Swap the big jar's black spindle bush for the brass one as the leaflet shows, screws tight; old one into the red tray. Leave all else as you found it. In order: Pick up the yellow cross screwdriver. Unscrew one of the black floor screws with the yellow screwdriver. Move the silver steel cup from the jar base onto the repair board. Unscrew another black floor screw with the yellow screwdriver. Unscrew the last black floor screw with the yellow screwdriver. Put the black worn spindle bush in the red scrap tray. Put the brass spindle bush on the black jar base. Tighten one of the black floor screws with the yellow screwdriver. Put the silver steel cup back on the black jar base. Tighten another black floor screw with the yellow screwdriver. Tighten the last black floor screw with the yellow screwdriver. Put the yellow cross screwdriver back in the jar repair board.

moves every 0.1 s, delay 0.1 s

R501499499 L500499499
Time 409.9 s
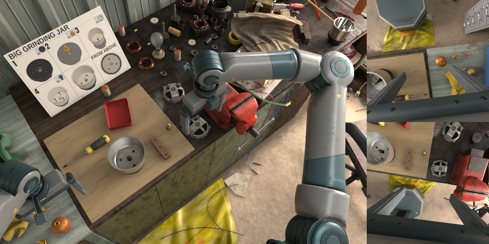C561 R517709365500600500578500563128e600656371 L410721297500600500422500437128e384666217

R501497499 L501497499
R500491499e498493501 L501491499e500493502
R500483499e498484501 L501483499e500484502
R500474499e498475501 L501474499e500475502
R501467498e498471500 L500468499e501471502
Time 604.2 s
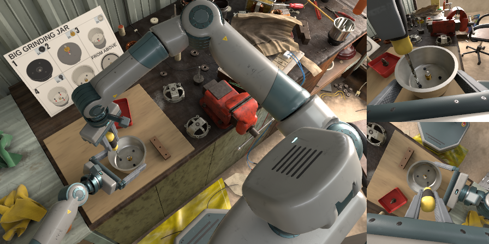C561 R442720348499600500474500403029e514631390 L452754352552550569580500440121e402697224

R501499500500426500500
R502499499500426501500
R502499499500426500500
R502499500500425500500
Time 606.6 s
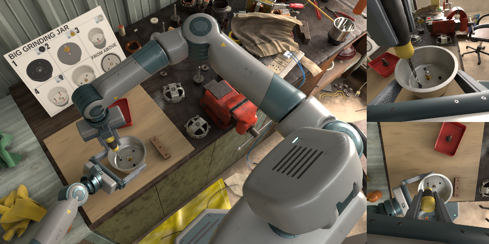C561 R442722348500600499596500526029e514643393 L452754352552550569580500440121e402697225

R500501500500575501500e500491498
R500501500500576501500
R500501500500576501500
R500501500500576501500
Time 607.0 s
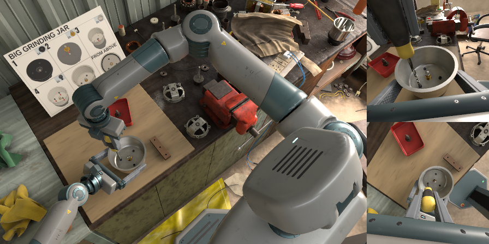C561 R442722348500600499577499436029e514639392 L452754352552550569580500440121e402697225

R501501500500575501500
R501501500500575501500e499488496
R501501500501575501500
R501501500501576501500
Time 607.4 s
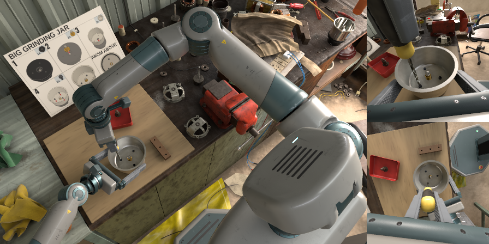C561 R442722348500600500514500401029e514636391 L452754352553550569579500439121e402697225

R501501500501576500500
R501501501500576500500
R501501501500576501500
R502501501500577501500
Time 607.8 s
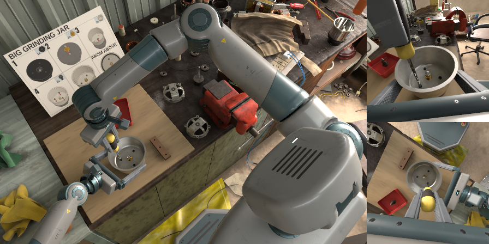C561 R442722348500600500435500424029e513631389 L452754351553550568579500439121e402697225

R502501500500577500500e497486491
R502501500500578500500
R502501500500572500500
R501501500500552500500
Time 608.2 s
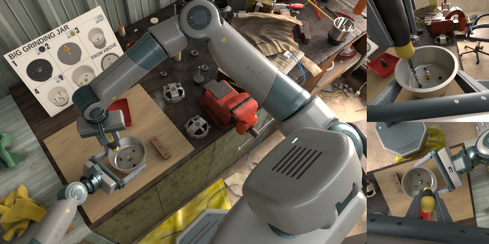C561 R442722348500600501400501497030e512626386 L453754351554550568578500438121e402698225

R501501500
hold
hold
hold
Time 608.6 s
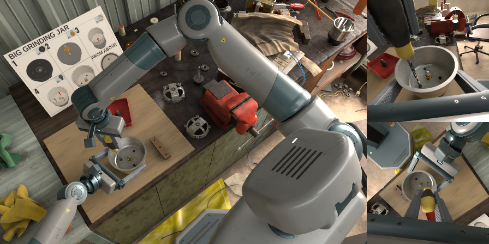C561 R442722348501600501402501519031e512625385 L453754351554550568578500438121e402698225

R502501500500505501500
R502501500500510501500
R502501500500517501500
R501501500499521501500
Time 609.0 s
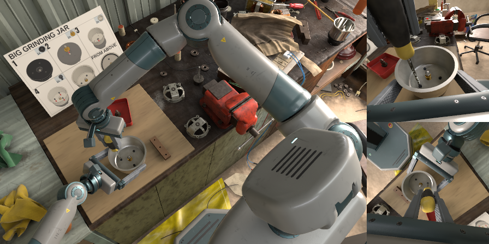C561 R442722348501600501404501529031e512624385 L453754351554550568578500438121e402698225

R501501499499522501500
R501501499499516501500
R501501499500510501500
hold
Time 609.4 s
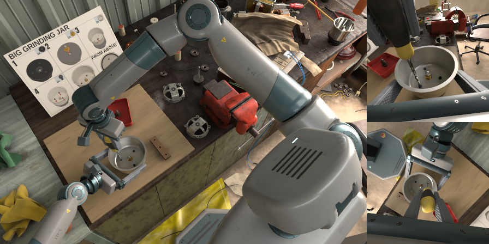C561 R442722348501600501410501543032e512623384 L453754351554550568579500438121e402697225

R501501500
hold
hold
R501501500500494501500
R501500500500487501500
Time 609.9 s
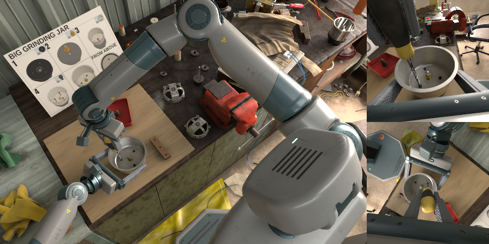C561 R442722348501600501410500544032e512623384 L453754351553550568579500439121e402697225

R501496500500487501500
R501491500500488500500
R501487500500473500500
R501486500500452500500
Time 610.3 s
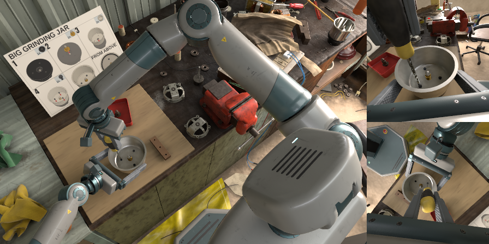C561 R442721348501600501405500531032e513623385 L452754352552550569580500440121e402697225

R501488499500435500500
R501491497500428500500
R502492495500426500500
R503493493500426500500e501512506
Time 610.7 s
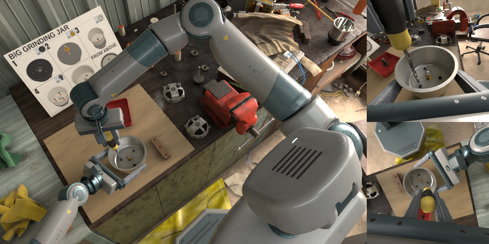C561 R442718348500600501408500461032e513627388 L452754352552550569580500440121e402697225

R504494491500426501500e501512506
R506496491500426501500e500512505
R508498490500425500500e500513505
R510499490500425500500
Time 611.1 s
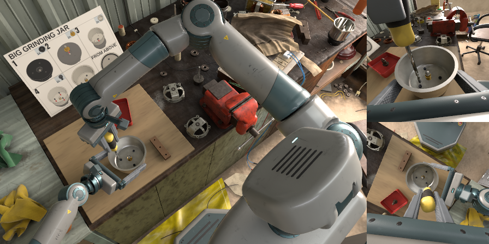C561 R443716345499600501469500405032e514630390 L452754352552550569580500440121e402697225

R511499490500425500500
R513499491499425500500
R514499493500426500500
R515499495500426500500
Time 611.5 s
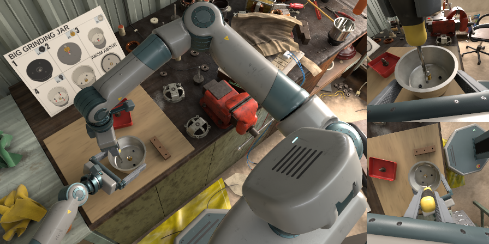C561 R446716342499600500552500414032e515634392 L452754352552550569580500440121e402697225

R516499497500426500500
R516499499500425500500e506510508
R514499501500425500500e506510508
R513499503500425500500e505510507
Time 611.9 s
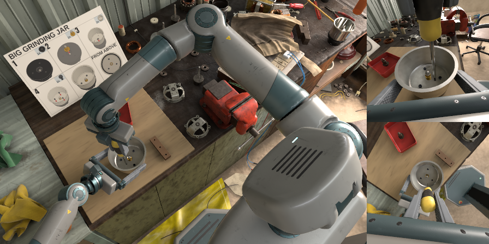C561 R451716341499600499598501483032e517638395 L452754352552550569580500440121e402697224

R512499503500425500500e505511507
R510499503500425500500e504511506
R508500503500425500500e502512504
R506501503500425500500e501512503
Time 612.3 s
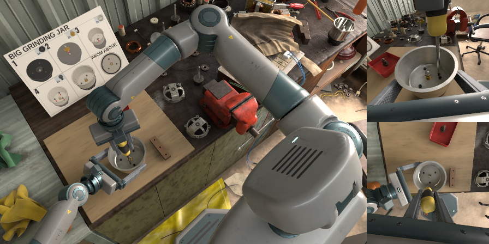C561 R454716342500600499577501563032e519641398 L452754352552550569580500440121e402697224

R504502502501425500500e500512502
R503502501501430500500e499510501
R502502500500449500500
R502501500500472500500
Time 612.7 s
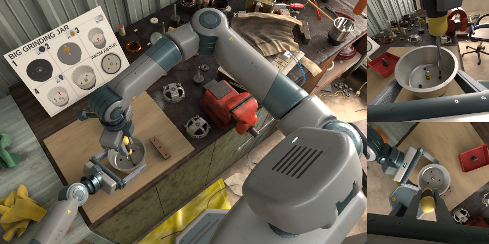C561 R455717343501600500499500600032e519644398 L452754352552550569580500440121e402697224

hold
hold
hold
hold
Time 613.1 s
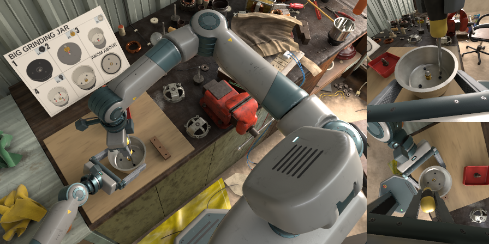C561 R455717343501600500490500599032e519645398 L452754352552550569580500440121e402697224

R502506500500500501500
R502513500500503501500
R502515500500523501500
R502511500500546500500e499502499
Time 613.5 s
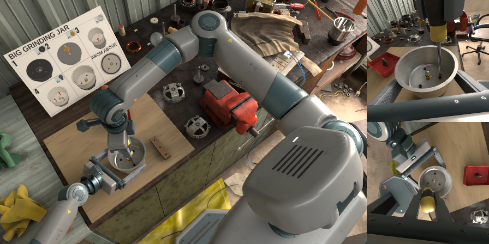C561 R455721343501600500503500600032e519647398 L452754352552550569580500440121e402697224

R501505500500564500500
R501503499500571500500
R501502499500573500500
R501502499500574501500
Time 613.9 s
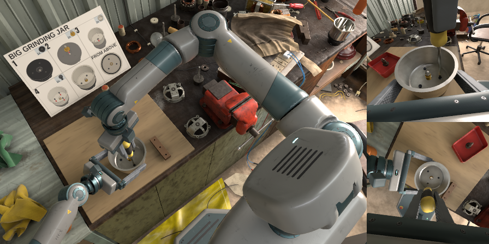C561 R455722343501600500566499575032e519645398 L452754352552550569580500440121e402697224

R501502500500574501500
R501502500499575501500
R501502500499575501500e501494500
R501502500499575501500
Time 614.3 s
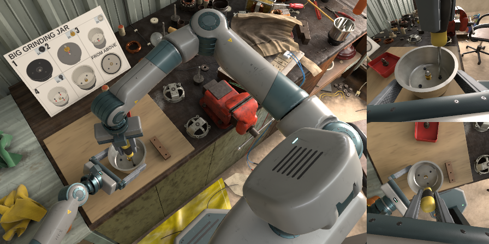C561 R455722343500600499599499489032e519643398 L452754352552550569580500440121e402697224

R501502500500574501500
R501502500500574501500
R501502500500575500500
R501502500500575500500
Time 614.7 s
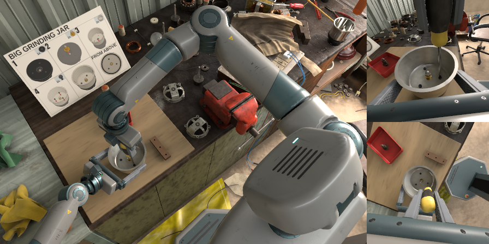C561 R455722343500600500566500425032e519641398 L452754351552550569580500440121e402697225

R501502500500575500500e498493497
R501502500500574500500
R501502500500574501500
R501502500500575501500
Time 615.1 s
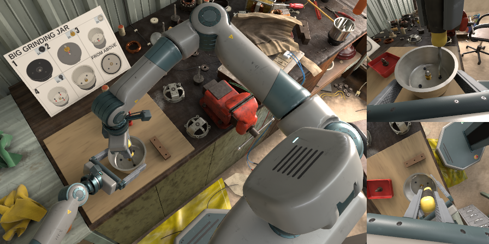C561 R455722343500600500487500401032e519637397 L452754351552550569580500440121e402697225

R501502500500575501500e499489496
R501502500500575500500
R501502500500574500500
R501502500500574500500
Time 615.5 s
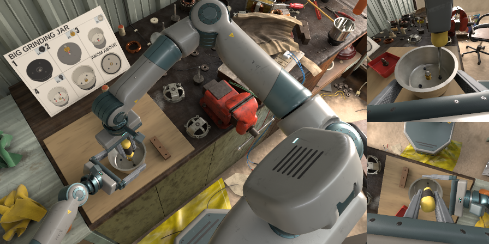C561 R455722343500600500416500445032e519633395 L452754351552550569580500440121e402697224

R502502500500572501500
R502501500500553501500
R501499500500528501500
R501496500500491500500
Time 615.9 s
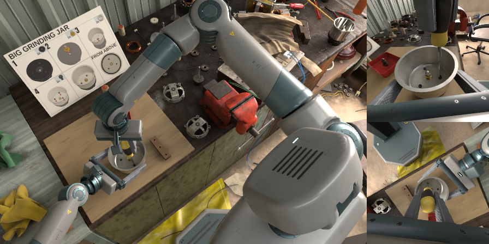C561 R455722343500600500400500506032e519630394 L452754351552550569580500440121e402697224

R501492500500459500500
R501492500500438501500
R501494500500430501500
R501497500500427501500e501510504
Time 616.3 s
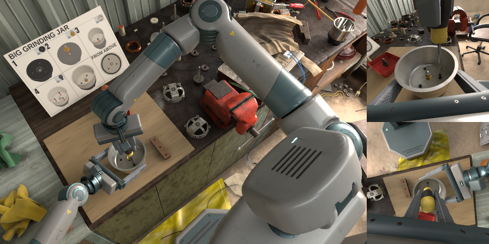C561 R455720343499600500412500452032e519633396 L452754352552550569580500440121e402697224

R501498499500426500500
R501498499500426500500
R502499499500426500500
R502499500500426501500
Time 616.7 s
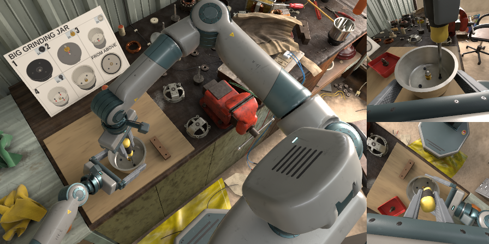C561 R455720343500600500477500403032e519636397 L452754352552550569580500440121e402697225

R502499500500426501500
R502499500500426500500
R501499500500426500500
R501499500500426500500e498509500
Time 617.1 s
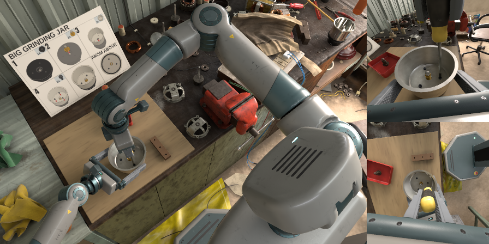C561 R455720343500600499558500419032e520640398 L452754352552550569580500440121e402697224

R502499500500426500500
R502499499500426501500
R502499499500425501500
R502499500500425501500
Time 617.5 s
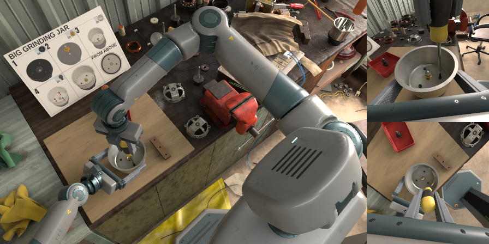C561 R455720342500600499600500501032e520643398 L452754352552550569580500440121e402697224

R502499500500426500500
R502499500501426500500e498505499
R501499500501426500500
R501499500501425500500
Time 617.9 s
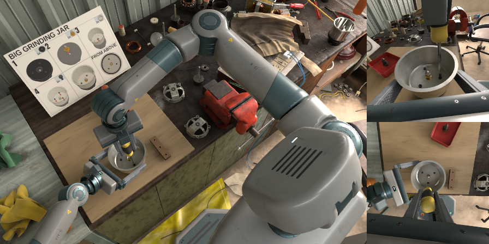C561 R455720343500600499573500568032e519645398 L452754352552550569580500440121e402697224

R501501500500426500500
R502503500500427500500
R502506500500445500500
R502507500500468501500
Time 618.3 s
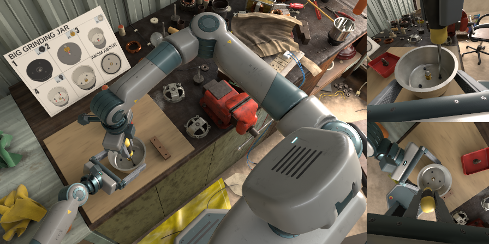C561 R455721343501600500501500600032e519648398 L452754352552550569580500440121e402697224

R501505500500487501500
hold
hold
hold
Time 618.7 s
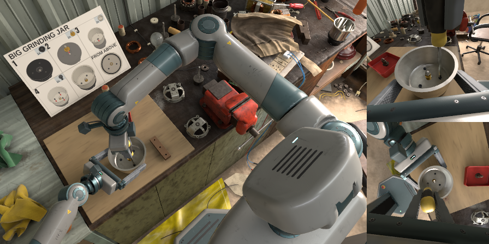C561 R455722343501600500490500599032e519649398 L452754352552550569580500440121e402697224

hold
R501502500500524501500
R501502499500548501500e500498500
R501502499500566500500
R501502499500572500500
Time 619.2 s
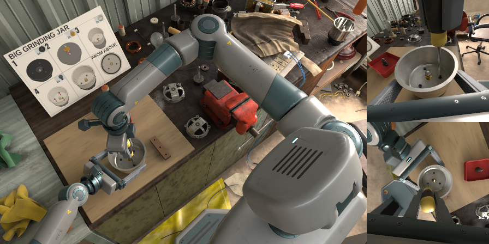C561 R455722343501600500520500598032e519648398 L452754352552550569580500440121e402697225

R501502500499575501500
R501502500499575501500e502496501
R501502500499576501500
R501502500499575501500
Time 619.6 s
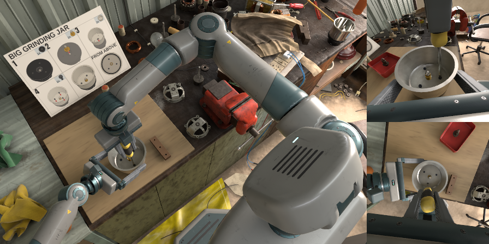C561 R455722343501600500591499542032e519646398 L452754351552550569580500440121e402697224

R501502500500576501500
R501502500500576501500
R501502500500576501500
R501502500500575501500
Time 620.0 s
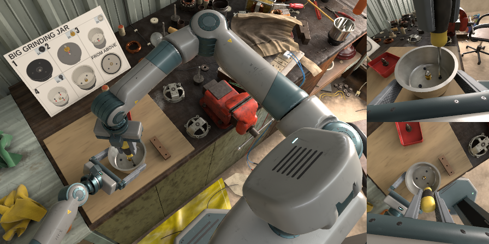C561 R455722343500600500591500459032e519644398 L452754351552550569580500440121e402697224

R501502500500575501500e500494499
R501502500500576501500
R501502500500576501500
R501502500500576501500
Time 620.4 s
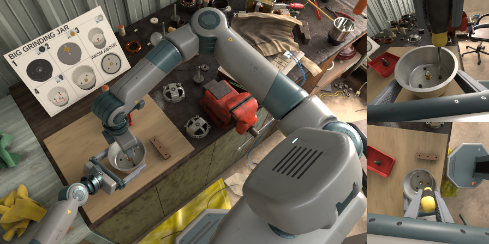C561 R455722342500600500529500404032e519642398 L452754351552550569580500440121e402697224

R501502501500575501500e499493498
R501502501500575501500
R501502501500576501500
R501502500500576501500
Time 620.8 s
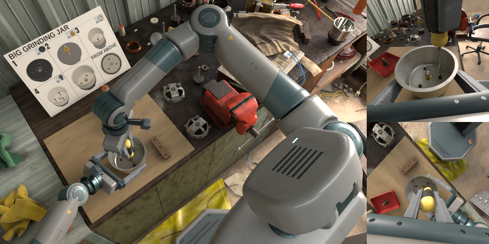C561 R455722343500600500457500410032e519639397 L452754351552550569580500440121e402697225

R501502500500576501500e499492497
R501502500500576500500
R501502500500573500500
R501501500500554500500
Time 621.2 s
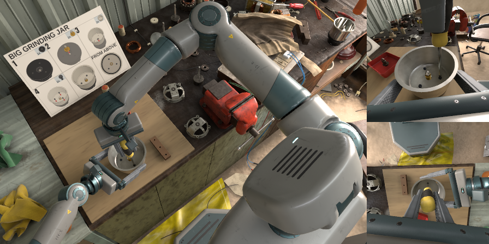C561 R455722343500600500404500474032e519636396 L452754351552550569580500440121e402697225

R501499500500529501500
R501496500500492501500
R501492500500460501500
R501491500500439501500
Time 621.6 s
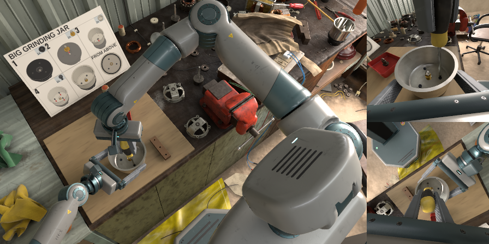C561 R455722343500600501400500498032e519635396 L452754352552550569580500440121e402697224

R502494500500430501500e501507503
R502497500500427500500
R501499500500426500500
R501499500500426500500
